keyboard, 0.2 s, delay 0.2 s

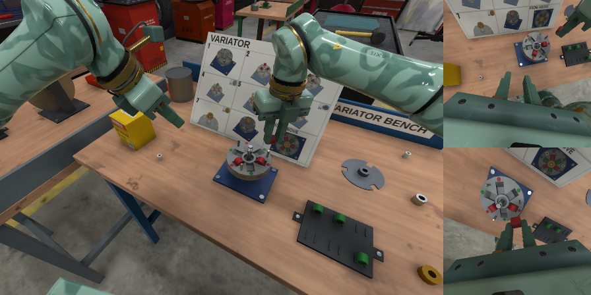R 126 322 349, -1 100 -3, 98 2 20, 19. L -103 251 335, 40 86 31, 60 1 -80, 27. Base. Camera 519, 0 72 70, 100 0 0

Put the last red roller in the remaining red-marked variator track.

R> a10 f27 w13 e2 x4
